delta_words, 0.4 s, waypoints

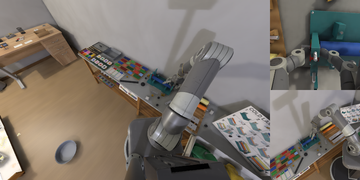R 426 821 578, 1 100 4, -78 -2 62, 18, tips 0 -22 175, 30 107 171, 0 19 177, -30 95 176. Base. Camera 896, 0 84 54, 100 0 0

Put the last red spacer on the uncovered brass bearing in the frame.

R down 1 open 9t500494500i500500500m500505500r500500500 B500500500
